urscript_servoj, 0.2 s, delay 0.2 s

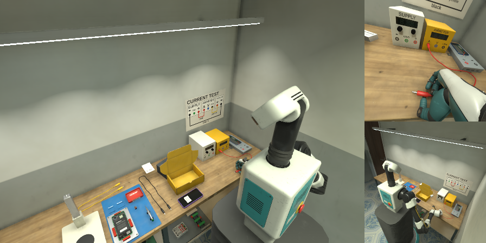R joints -23 39 101 28 -34 46, 368 -405 3, 17 34 -93, 89 -45 0, 13, tips 17 28 106, 17 66 108, 6 44 74, -10 40 66, -21 40 59. Torso joints 426. Base. Camera -181 488 999, 70 -52 -50, -61 -79 -4
servoj([-0.3944, 0.6802, 1.7565, 0.4921, -0.5907, 0.8062])
rq_move(222)
set_thumb([0.017, 0.028, 0.106])
set_index([0.017, 0.066, 0.108])
set_middle([0.006, 0.044, 0.074])
set_ring([-0.010, 0.040, 0.066])
set_little([-0.021, 0.040, 0.059])
set_torso([0.426])
set_base([0.000, 0.000, 0.0000])

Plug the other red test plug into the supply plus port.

servoj([-0.3796, 0.6592, 1.7332, 0.5084, -0.5855, 0.7612])
set_thumb([0.018, 0.027, 0.107])
set_middle([0.006, 0.043, 0.074])
set_base([0.000, 0.000, 0.0003])
